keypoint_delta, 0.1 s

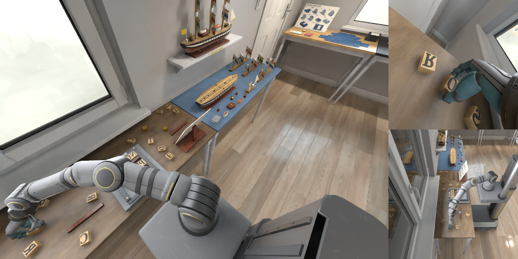R -620 680 75, 0 100 0, -85 0 -52, 47, tips 13 9 105, 18 69 106, 3 69 106. Base. Head -48 50. Camera 698, 0 76 65, 100 0 0

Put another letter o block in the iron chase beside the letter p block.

R500501500491500495508500505t500505500i500495500m501494500 E500500
